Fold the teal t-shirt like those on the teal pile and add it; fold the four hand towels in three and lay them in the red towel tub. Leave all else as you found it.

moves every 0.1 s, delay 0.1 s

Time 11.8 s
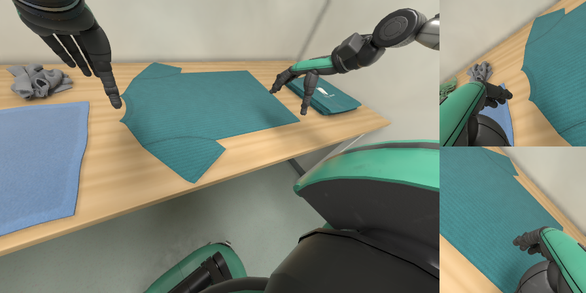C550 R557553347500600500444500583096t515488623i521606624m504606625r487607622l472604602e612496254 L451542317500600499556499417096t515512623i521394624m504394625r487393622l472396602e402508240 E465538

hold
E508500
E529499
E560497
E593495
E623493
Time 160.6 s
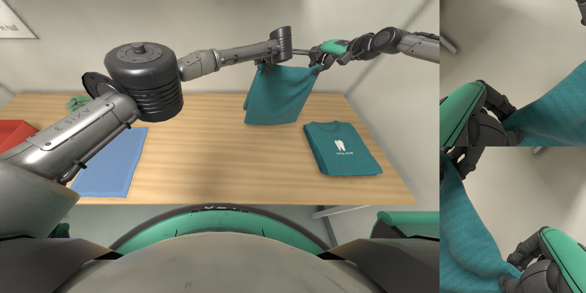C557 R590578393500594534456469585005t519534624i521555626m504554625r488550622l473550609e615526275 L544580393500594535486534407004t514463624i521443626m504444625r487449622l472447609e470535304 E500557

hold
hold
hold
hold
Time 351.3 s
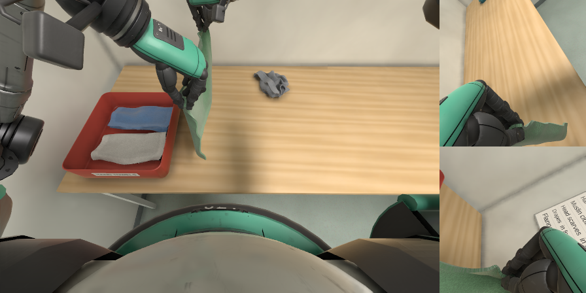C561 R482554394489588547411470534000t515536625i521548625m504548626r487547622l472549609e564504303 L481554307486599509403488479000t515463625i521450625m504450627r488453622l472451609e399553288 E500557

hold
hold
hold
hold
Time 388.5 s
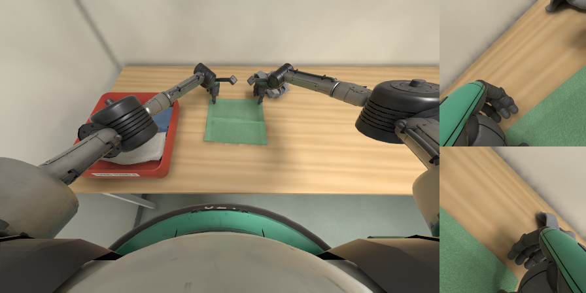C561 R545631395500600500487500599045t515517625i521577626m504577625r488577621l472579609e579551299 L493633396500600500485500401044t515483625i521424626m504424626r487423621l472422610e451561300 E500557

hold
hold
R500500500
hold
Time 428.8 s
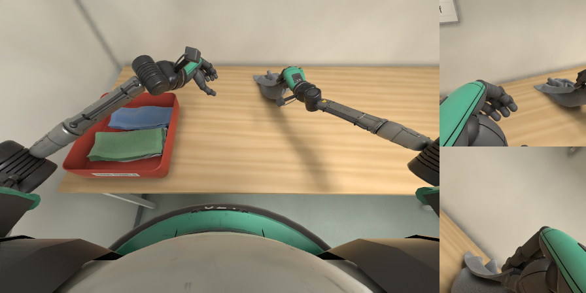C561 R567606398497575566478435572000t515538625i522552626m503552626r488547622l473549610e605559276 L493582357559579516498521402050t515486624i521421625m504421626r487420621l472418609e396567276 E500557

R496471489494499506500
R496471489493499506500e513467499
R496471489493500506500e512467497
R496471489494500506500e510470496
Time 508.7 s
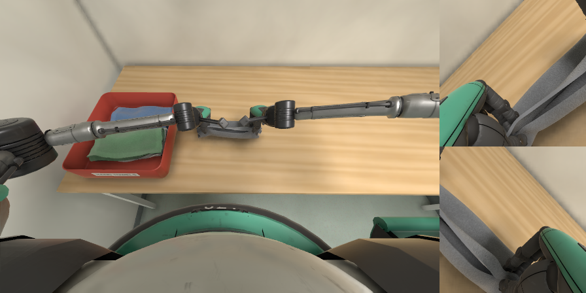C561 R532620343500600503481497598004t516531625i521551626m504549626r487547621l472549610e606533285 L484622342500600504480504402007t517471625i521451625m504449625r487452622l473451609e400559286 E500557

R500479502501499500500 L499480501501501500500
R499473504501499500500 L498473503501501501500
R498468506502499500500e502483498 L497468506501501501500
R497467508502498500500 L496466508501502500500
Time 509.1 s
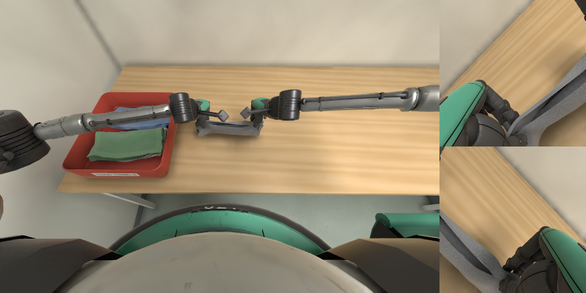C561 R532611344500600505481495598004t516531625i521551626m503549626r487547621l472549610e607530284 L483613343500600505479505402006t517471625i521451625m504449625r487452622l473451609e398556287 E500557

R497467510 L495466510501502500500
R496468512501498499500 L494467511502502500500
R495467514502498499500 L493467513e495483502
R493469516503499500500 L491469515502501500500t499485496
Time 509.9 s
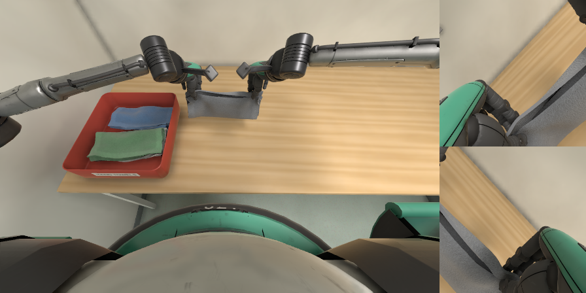C561 R526586357500599510476490597004t516531625i521551626m503549626r487547621l472549610e604519286 L477587356500599511475511404006t517471625i522450625m504448626r487452622l473451609e394544288 E500557

R487481519 L486481519502501500500
R491486515502499500500 L489486515502501500500
R494492510 L493491510
R497496506 L496495505
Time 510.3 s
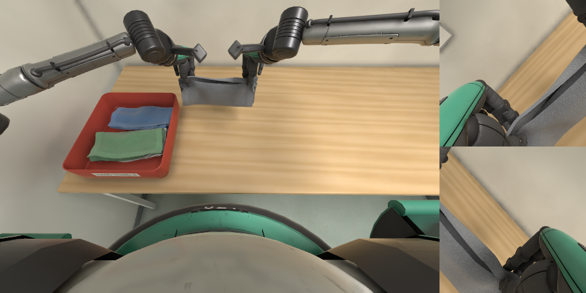C561 R521579364500599513475487596004t516531625i521551626m503549626r487547621l472549610e599516290 L472580363500599514474513404006t517471625i522450625m504448626r487452622l473451609e393541287 E500557

hold
hold
L500500500
hold
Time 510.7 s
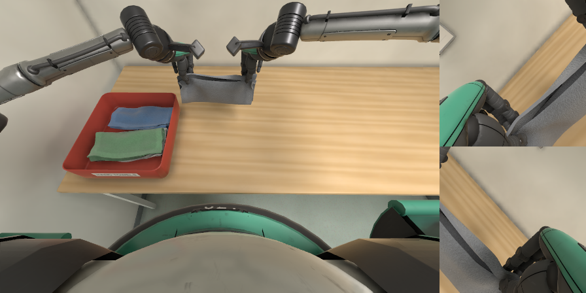C561 R520578365500599513475487596004t516531625i521551626m503549626r487547621l472549610e598515291 L471579364500599514474513404006t517471625i522450625m504448626r487452622l473451609e393541287 E500557

B500501500
B500509500
B500522499
B500533499
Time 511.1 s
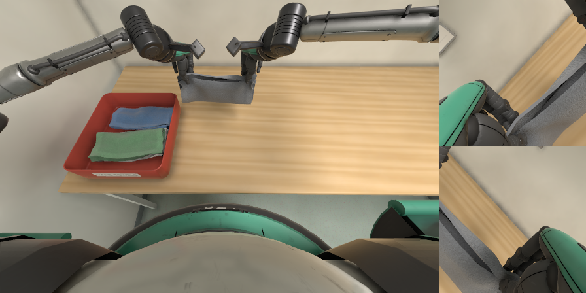C561 R520578365500599513475487596004t516531625i521551626m503549626r487547621l472549610e598515291 L471579364499599514474513404006t517471625i522450625m504448626r487452622l473451609e392541288 E500557

B500535499
B500527500
B500513500
hold
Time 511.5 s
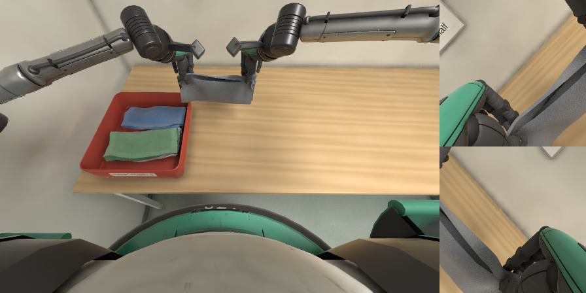C561 R521578365501599513474487596004t516531625i521551626m503549626r487547621l472549610e602516291 L472580364501599514474514404006t517471625i522450625m504448626r487452622l473451609e397541288 E500557

hold
hold
hold
hold
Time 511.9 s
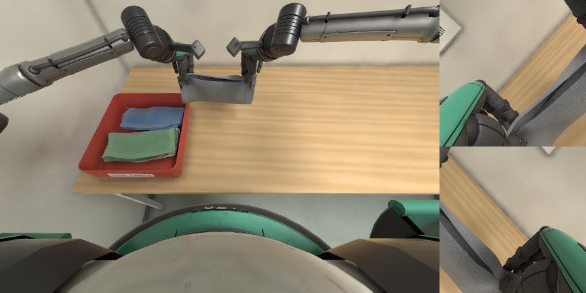C561 R520578365500599513475487596004t516531625i521551626m503549626r487547621l472549610e596515291 L471579364500599514474513404006t517471625i522450625m504448626r487452622l473451609e391541288 E500557

hold
hold
hold
hold
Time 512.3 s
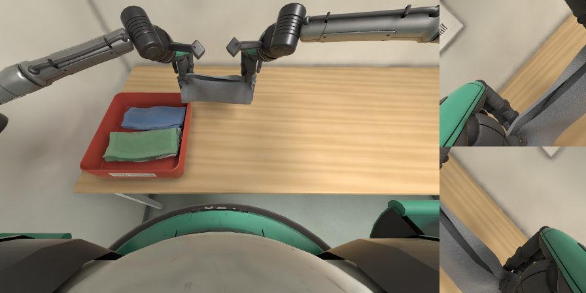C561 R520578365500599513475487596004t516531625i521551626m503549626r487547621l472549610e598515291 L472580364500599514474513404006t517471625i522450625m504448626r487452622l473451609e393541288 E500557

hold
hold
hold
R499500500
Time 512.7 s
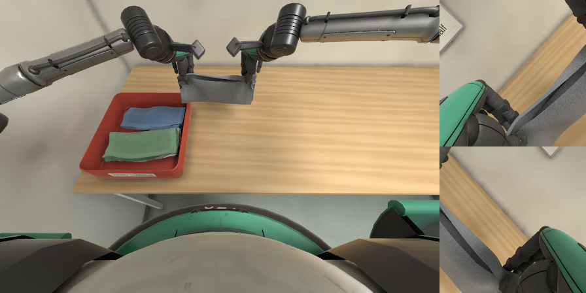C561 R520578365500599513475487596004t516531625i521551626m503549626r487547621l472549610e598515291 L472580364500599514474513404006t517471625i522450625m504448626r487452622l473451609e393541288 E500557

R497499500 L497499500
R492499501 L491499501
R482498503 L481498503
R473498505501500500500 L473498505501500500500
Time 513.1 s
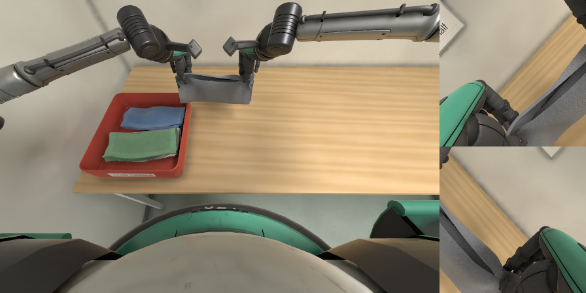C561 R518578365500599513475487596004t516531625i521551626m503549626r487547621l472549610e597515292 L469579364500599514474513404006t517471625i522450625m504448626r487452622l473451609e392541287 E500557

R466497506 L465498506
R462497506502500500500e470498517 L461498506501500500500
R460498506e465496517 L460497506501500500500
R460499506 L460498506502500500500
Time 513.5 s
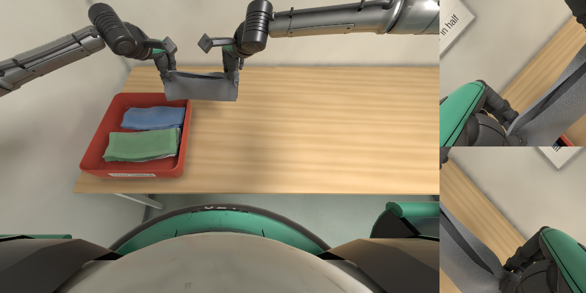C561 R501577368500599515475485596004t516531625i521551626m503549626r487547621l472549610e583515300 L453579367500599515474515405006t517471625i522450625m504448626r487452622l473451609e384539278 E500557

R460499506501500500500 L460499506
R460500505502499500500 L460500505
R460499505 L460499505501500500500
R460500505e462503508 L460499505
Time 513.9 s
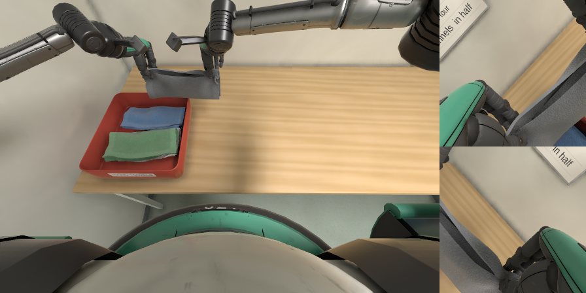C561 R486577371500599516474484595004t516531625i521551626m503549626r487547621l472549610e572516304 L438579369500599517474516405006t517470625i522450625m504448626r487452622l473451609e380538272 E500557

R460500504501500500500e461503506 L460500504
R460500504e460503504 L460501504
R461502504e461506502 L460503504e494495488
R461503505 L460503504
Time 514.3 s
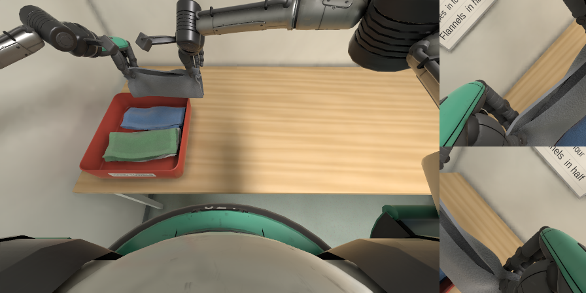C561 R468577373501599517474484595004t516531625i521551626m503549626r487547621l472549610e552518307 L419579372500599517474517405006t517470625i522450625m504448626r487452622l473451609e376535264 E500557

R460503504e460517498 L460502504
R461505503e461525496 L461505503
R465505503e464527494 L464504503
R470505503e466523492 L469504503
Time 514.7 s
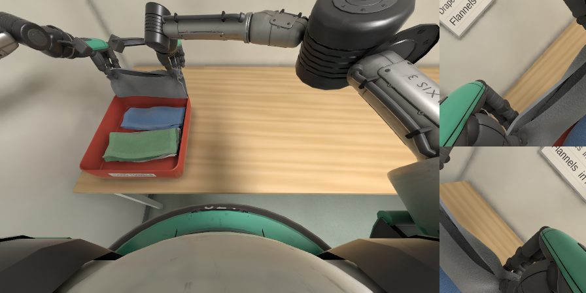C560 R453579374500599517474484595004t516531625i521551626m503549626r487547621l472549610e539524306 L405581373501599517474517405006t517470625i522450625m504448626r487452622l473451609e374535261 E500557

R479504502e475515492 L478503502
R488502501 L486501501
R496500501
L499500499
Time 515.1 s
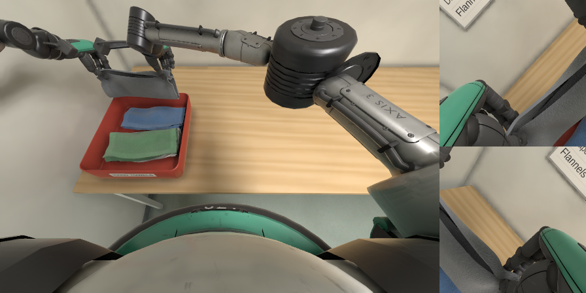C560 R445581375500599517474484595004t516531625i521551626m503549626r487547621l472549610e527531303 L396582374501599517474517405006t517470625i522450625m504448626r487452622l473451609e374535260 E500557

R501499501
hold
hold
hold
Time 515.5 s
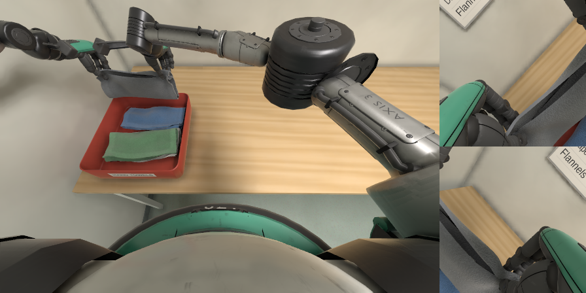C561 R445581375500599517474483595004t516531625i521551626m503549626r487547621l472549610e527531303 L396582374500599517474517405006t517470625i522450625m504448626r487452622l473451609e374535260 E500557

hold
hold
hold
hold
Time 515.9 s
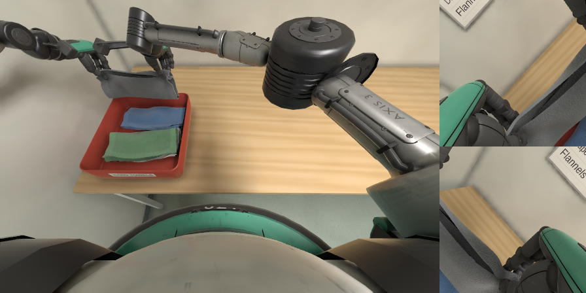C560 R445581375500598517474483595004t516531625i521551626m503549626r487547621l472549610e527531303 L396582374500599517474517405006t517470625i522450625m504448626r487452622l473451609e374535260 E500557

hold
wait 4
R500502500 L500501501
R500505501e499507499 L500504502
R500509503e498512498 L499510503501500500500
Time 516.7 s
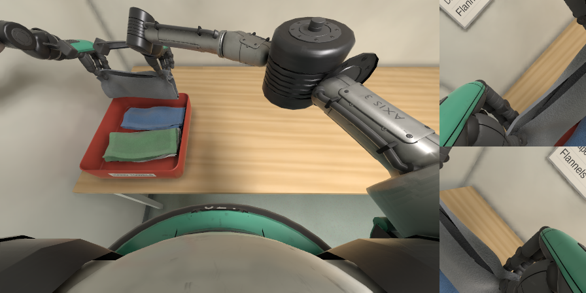C560 R445581375500598517474483595004t516531625i521551626m503549626r487547621l472549610e527532303 L396583374500598517474517405006t517470625i522450625m504448626r487452622l473451609e374535261 E500557

R501514505501500500500 L499514504
R501518505 L500518505
R500521505502500500500 L500520506501500501500
R500521505 L499521505502500501500
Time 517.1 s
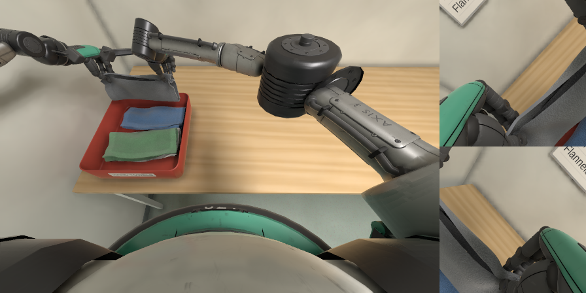C561 R445587377500598518474482595004t516531625i521551626m503549626r487547621l472549610e525537302 L397589376501598518474518405006t517470625i522450625m504448626r487452622l473451609e375537263 E500557

R500521504 L499521504
R501522503502500500500 L500521503502500500500
R500523501e495516495 L500522501
R501522498 L500521499
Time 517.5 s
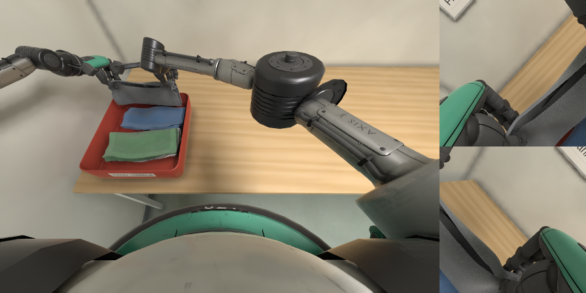C561 R445595379500598520474481595004t516531625i521551626m503549626r487547621l472549610e523540300 L396597378500598520474519405006t517470625i522450626m504448626r487452622l473451609e376539264 E500557

R501521496501500500500 L500521496501500500500
R501521493502500500500 L500520493502500500500
R500521490 L499520490
R500519489501500500500e504516497 L499519489501500500500
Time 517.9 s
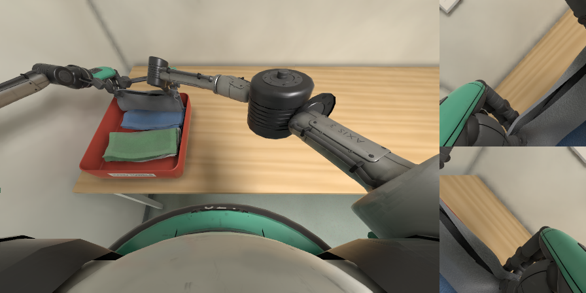C561 R445605377500598522474479594004t516531625i521551626m503549626r487547621l472549610e523547298 L396607376500598522474521406006t517470625i522450626m504448626r487452622l473451609e376542262 E500557

R501518487501500499500 L500518488501500500500
R501517486 L500517486501500500500
R500516485501500500500 L500516485501500500500
R501516484501500500500e508517497 L500516483501500500500
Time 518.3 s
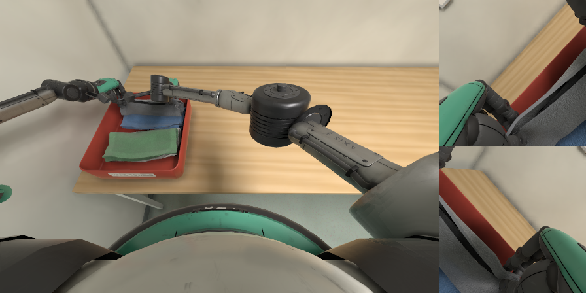C561 R444612372500597523474478594004t516531625i521551626m503549626r487547621l472549610e525552298 L396614371500597523474523406006t517470625i522450626m504448626r487452622l473451609e375543260 E500557

R501515483501500500500e509517496 L500514483501500500500
R501514482502500500500 L500514483502500500500
R501513482502500500500e507513496 L500513483502500500500
R500513483502500500500e506516494 L500512483502500500500
